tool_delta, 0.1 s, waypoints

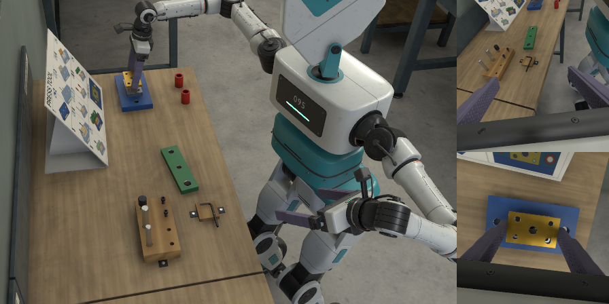R -275 1144 1625, -22 97 -6, -27 -1 96, 92. L 232 939 856, -53 57 63, 80 7 60, 128. Base. Camera 1220, 4 68 74, 100 -6 0

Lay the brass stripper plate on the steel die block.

R498499504500500501490 L500500500 B500500500
